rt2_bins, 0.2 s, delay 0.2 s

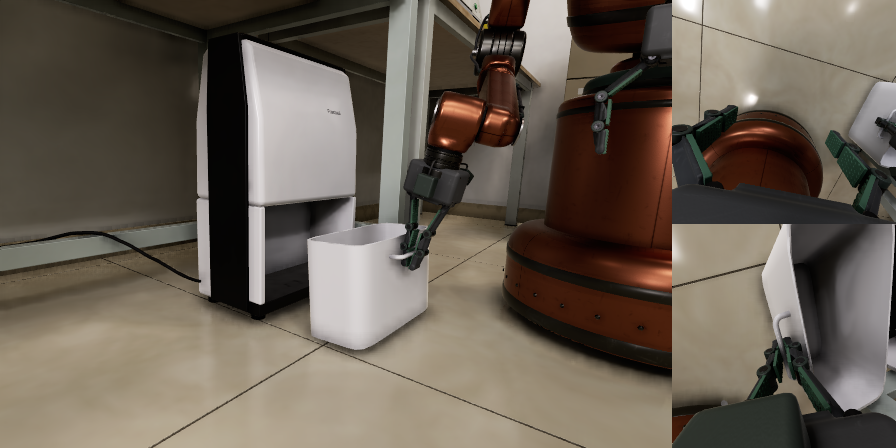R 359 -359 150, -1 -24 -97, -1 -97 24, 7. L 353 -9 351, 0 0 -100, 0 -100 0, 138. Camera 1029 -55 335, -80 -58 -17, -59 81 3

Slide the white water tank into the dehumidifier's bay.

0 128 128 128 128 128 128 255 128 128 128 128 128 128 0
